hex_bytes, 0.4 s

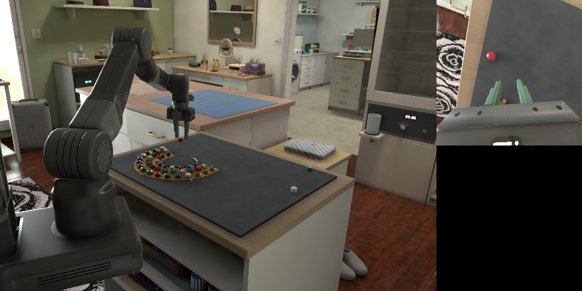R -147 473 1469, 2 100 4, 94 0 -35, 33. Base. Camera 533, 1 33 94, 100 -2 0

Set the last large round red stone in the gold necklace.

AAA67E8B080C82E79AB26800800800
